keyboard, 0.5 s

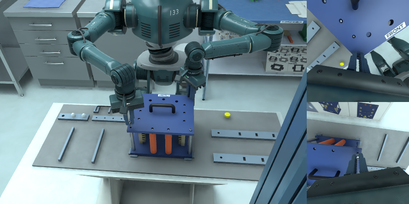R -115 702 679, 0 100 0, -97 0 -24, 9. L 128 725 839, -1 100 1, -53 -1 85, 9. Base. Camera 901, -3 67 74, 100 4 0

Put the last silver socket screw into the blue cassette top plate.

R> d1 f9 x8 L> x8
